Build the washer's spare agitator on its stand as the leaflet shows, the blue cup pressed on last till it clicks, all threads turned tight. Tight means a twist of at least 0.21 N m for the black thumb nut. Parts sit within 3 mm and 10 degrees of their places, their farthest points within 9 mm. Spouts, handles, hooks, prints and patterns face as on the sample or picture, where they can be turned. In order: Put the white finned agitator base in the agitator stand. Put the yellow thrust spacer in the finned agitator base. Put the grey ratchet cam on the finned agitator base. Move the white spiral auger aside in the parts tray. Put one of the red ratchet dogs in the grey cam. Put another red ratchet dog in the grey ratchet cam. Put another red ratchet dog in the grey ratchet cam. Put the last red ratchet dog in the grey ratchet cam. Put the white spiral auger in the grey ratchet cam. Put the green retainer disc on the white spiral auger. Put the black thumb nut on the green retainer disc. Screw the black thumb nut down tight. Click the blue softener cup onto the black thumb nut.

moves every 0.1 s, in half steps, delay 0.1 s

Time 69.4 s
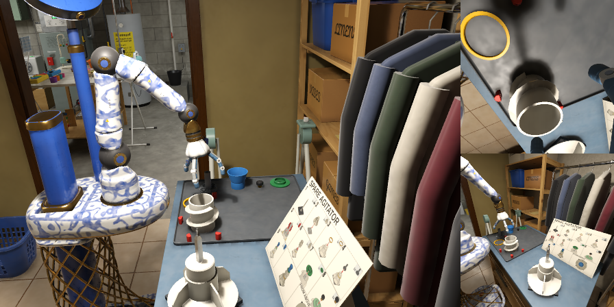C523 R469660571516598489566481427143t500388626i564536647m437536647e397546563

R460578599503520505500
R450584586503520505500
R444588568503518505500e540522580
R442586551503516505500
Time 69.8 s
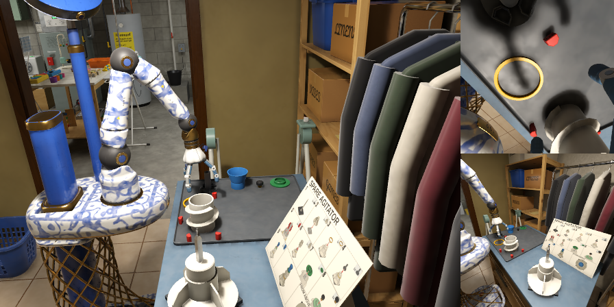C523 R460677590510599488555484418143t500388626i564536647m437536647e408548577

R453566532503510503500
R467542515502506501500
R485520506
hold
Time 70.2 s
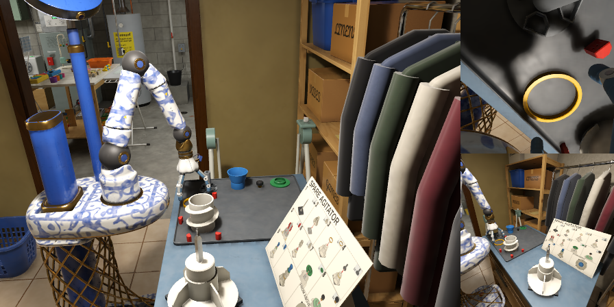C523 R451689596507599487549485414143t500388626i564536647m437536647e414553590

hold
hold
R497506497
R494516495
